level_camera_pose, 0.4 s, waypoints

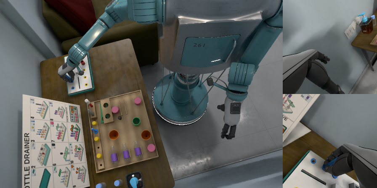R -467 914 492, -5 100 -7, -99 -5 -13, 1, tips 14 41 124, 24 55 126, 6 57 125. L 265 741 188, 0 100 0, -1 0 100, 96, tips 15 12 123, 21 -106 124, 4 -106 125. Base. Camera 1717, -7 92 39, 100 7 0
R383729373495600493401495487001t500500500i500500500m500500500 L566685297500600500499500600096t500500500i500500500m500500500 B500500500

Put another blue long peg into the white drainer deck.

R383733373496600494401495487000t503514495i498491497m500494497
